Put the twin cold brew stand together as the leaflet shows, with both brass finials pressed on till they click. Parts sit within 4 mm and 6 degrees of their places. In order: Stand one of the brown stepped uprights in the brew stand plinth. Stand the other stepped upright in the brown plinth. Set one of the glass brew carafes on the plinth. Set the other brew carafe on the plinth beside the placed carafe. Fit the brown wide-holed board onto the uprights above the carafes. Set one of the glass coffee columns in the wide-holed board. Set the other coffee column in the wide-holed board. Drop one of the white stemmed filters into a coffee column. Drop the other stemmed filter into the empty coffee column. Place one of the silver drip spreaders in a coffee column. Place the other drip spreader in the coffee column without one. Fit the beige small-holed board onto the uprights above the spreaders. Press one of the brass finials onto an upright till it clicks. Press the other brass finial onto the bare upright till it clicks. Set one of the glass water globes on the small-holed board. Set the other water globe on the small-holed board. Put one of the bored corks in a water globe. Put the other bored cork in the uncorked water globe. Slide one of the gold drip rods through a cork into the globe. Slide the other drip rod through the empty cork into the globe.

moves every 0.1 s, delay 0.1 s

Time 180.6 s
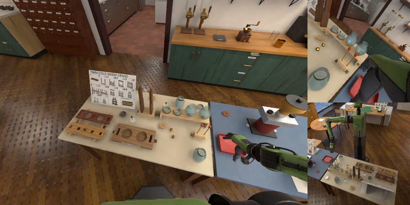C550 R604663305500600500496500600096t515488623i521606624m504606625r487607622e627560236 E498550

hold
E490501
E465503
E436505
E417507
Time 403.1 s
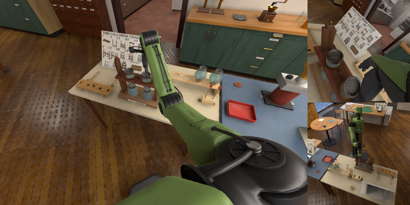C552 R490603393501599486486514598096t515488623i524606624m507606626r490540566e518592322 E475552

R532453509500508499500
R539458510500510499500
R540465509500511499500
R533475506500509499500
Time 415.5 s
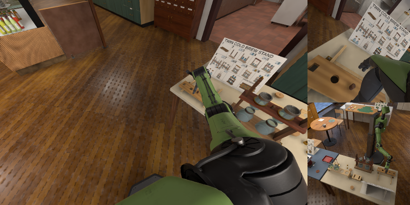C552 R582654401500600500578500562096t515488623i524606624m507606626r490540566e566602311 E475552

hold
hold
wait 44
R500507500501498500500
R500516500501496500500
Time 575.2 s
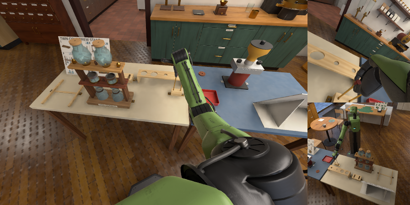C552 R537621404502600506535494594008t514535624i522559625m504556625r490541565e551605314 E475552

R501480500500501500500
R500483500
R500489500
hold
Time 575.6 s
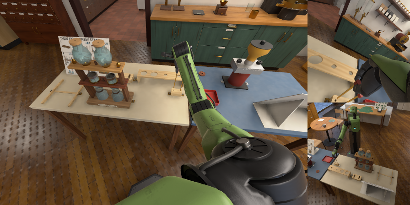C552 R537614404502600506536494593008t514535624i522559625m504556625r490541565e550602316 E475552

hold
hold
R491491500500498501500
R481481500499496502500
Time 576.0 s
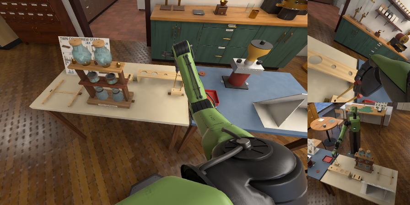C552 R536613404502600506535494593008t514535624i522559625m504556625r490541565e550602317 E475552

R467472500498493503500
R455468499497490504500
R447466497497488504500
R445465495498486504500
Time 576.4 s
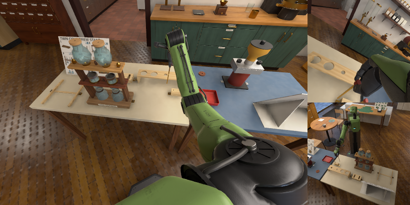C552 R516599403496600501520500598008t514535624i522559625m504556625r490541565e538595322 E475552

R446464492498486503500
R447463490499486503500
R450464489499486503500
R454466488500486502500
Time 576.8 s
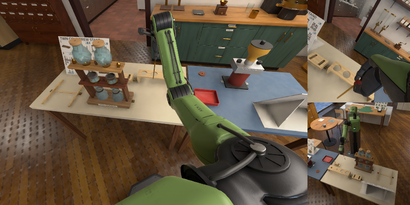C552 R497586399492600499502501600008t514535624i522559625m504556625r490541565e523587326 E475552

R464473490500489501500
R475481492500493501500
R487490496500496501500
hold
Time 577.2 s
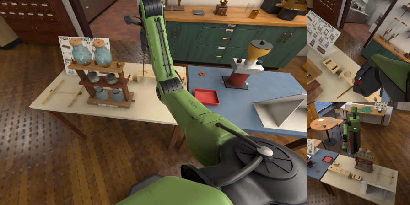C552 R487577396491600498490501600008t514535624i522559625m504556625r490541565e515581327 E475552

hold
hold
R500498500
R500493500e500493500
R500486500e500485500
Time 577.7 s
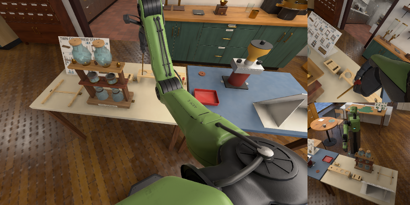C552 R486577396491600498490501599008t514535624i522559625m504556625r490541565e515580327 E475552

R500479499e500479500
R500474499e499475501
R500474500e499475501
R500477500e500477501
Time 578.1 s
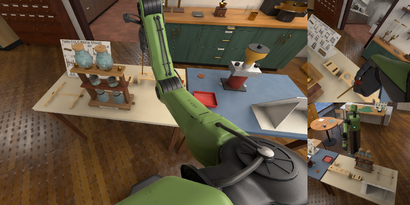C552 R486575396491600498490501599008t514535624i522559625m504556625r490541565e515579327 E475552

R500480500e500479500
R500480500500500500500e500480500
R500480500e500480500
R500479500e500480500
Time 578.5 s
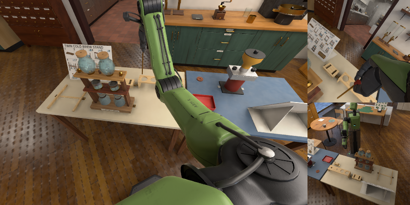C552 R486575396491600498490501599008t514535624i522559625m504556625r490541565e515580327 E475552

R500480500e500480500
R500481500e500481500
R500482499e500482499
R500485499e501484498
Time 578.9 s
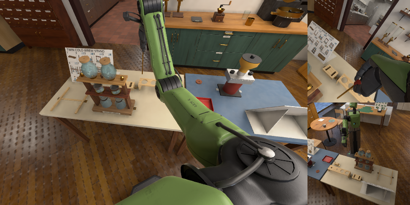C552 R486575396491600498490501599008t514535624i522559625m504556625r490541565e515580327 E475552

hold
hold
hold
hold
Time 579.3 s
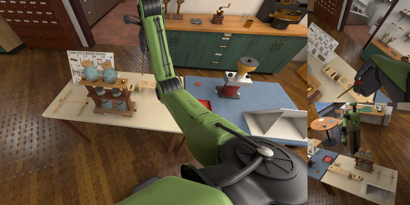C552 R486577396491600498490501599008t514535624i522559625m504556625r490541565e515581327 E475552

hold
R490492502500498500500
R480485505500495501500
R468477506501492501500
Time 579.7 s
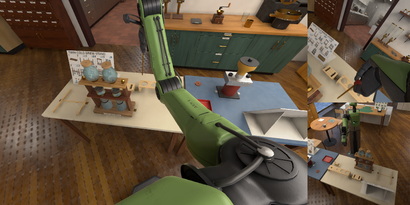C552 R484575396491600498488501599008t514535624i522559625m504556625r490541565e512578327 E475552

R459471506502489501500
R453466502502487500500
R450465498502486499500
R449465493503486499500
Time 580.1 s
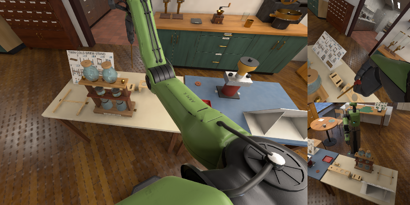C552 R467563398491600498472500596008t514535624i522559625m504556625r490541565e502561327 E475552

R450467489504485498500
R450471485505485497500
R452476482505485497500
R460487481505486497500
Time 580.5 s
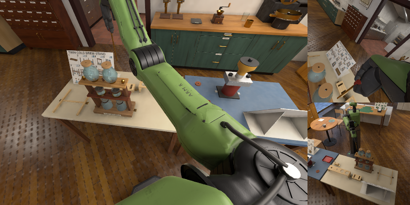C552 R446550393495600501452496587008t514535624i522559625m504556625r490541565e492545323 E475552

R470498484504489498500
R482509490503492499500
R493514494
R499511498500498500500
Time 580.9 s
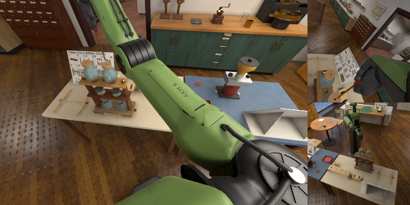C552 R435550388498600506439494579008t514535624i522559625m504556625r490541565e488548320 E475552

hold
hold
hold
hold
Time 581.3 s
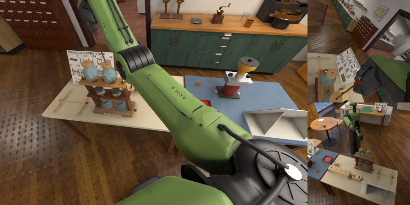C552 R435552387498600506438494579008t514535624i522559625m504556625r490541565e487549320 E475552

R500503500
R500507500
R500510500500499500500
R500509500
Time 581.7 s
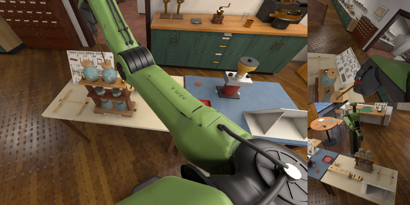C552 R435554387498600506438494578008t514535624i522559625m504556625r490541565e487551320 E475552

R500505499
hold
hold
R500500500
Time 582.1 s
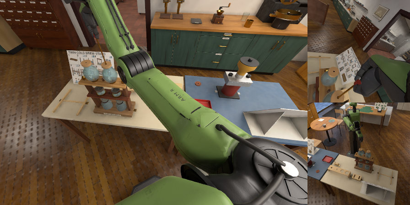C552 R435556387498600506438494578008t514535624i522559625m504556625r490541565e487553320 E475552

R500501500
R500509500
R500518500500499500500
R500524501
R500525500500499500500
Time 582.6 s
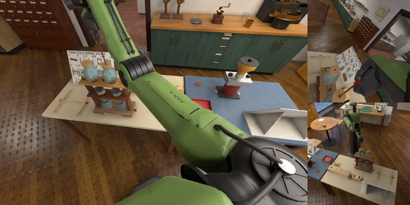C552 R435562387497600506437494577008t514535624i522559625m504556625r490541565e487558319 E475552

R500526500500499500500
R500526500500499500500
R500526499500499500500
R500526499500499500500
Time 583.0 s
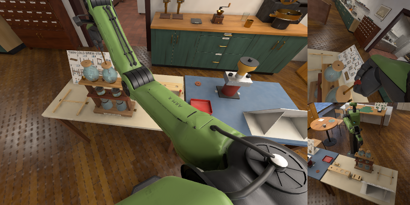C552 R435573387497600506436494576008t514535624i522559625m504556625r490541565e488567318 E475552

R500526500500499500500
R500526500500499500500
R500525500500499500500
R500522500
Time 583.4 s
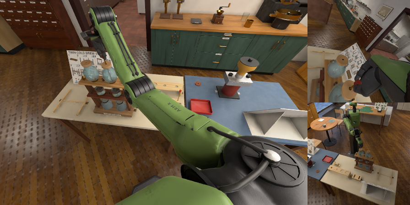C552 R435584387497600506435494575008t514535624i522559625m504556625r490541565e489575316 E475552

R500517499500499500500
R500512499
R500505500
hold
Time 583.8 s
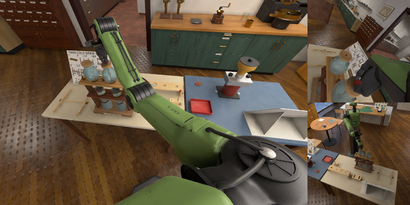C552 R435590387497600506434494575008t514535624i522559625m504556625r490541565e489578315 E475552

hold
R500500500t500501500i499500500m500499500
Rt500501500i500499500m500499500
Rt500499500i500501500m500502500
Rt500498500i500502500m500503500
Rt500496500i500504500m500504500
R500499500t500492500i500509500m500509500
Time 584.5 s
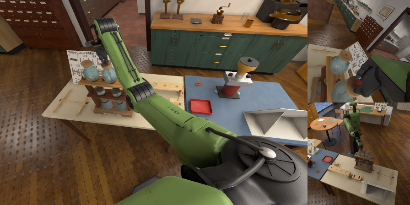C552 R435590387497600506434494575014t514531625i521562625m504559625r490541565e489578315 E475552

R500490499t501491500i501508500m501511500r500500501
R502481500500501500500t501494500i502506500
R511479507498506501500m502504500
R522485515496511501500
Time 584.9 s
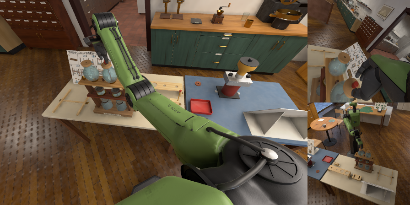C552 R437584388497600505437494577031t515524625i523570625m505570625r490541566e490575317 E475552

R535504521495515502500
R543523524494518502500
R547535523494518502500
R547536520495518501500
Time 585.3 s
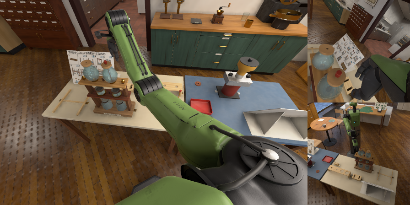C552 R453590397495600498457500590032t515523625i523570625m506570625r490541566e498578321 E475552

R547537516496517501500
R548537515496517501500
R549537513497516500500
R550536511497516500500
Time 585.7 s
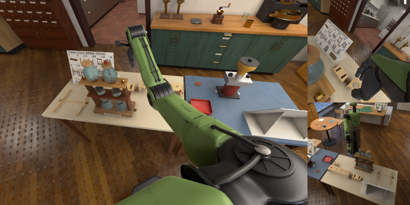C552 R475608404492599493483505598032t515523625i523570625m506570625r490541566e510587322 E475552

R551536508498516499500
R551535506498515499500
R552534503499515499500
R553533502499515499500
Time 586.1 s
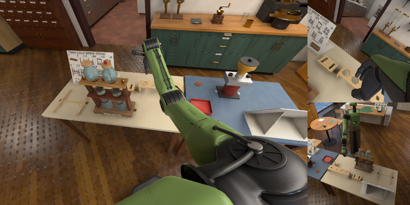C552 R496623406492599493506508600032t515523625i523570625m506570625r490541566e522596321 E475552

R554532500500515498500
R554530499500514498500
R554529497501514497500
R555527496501514497500
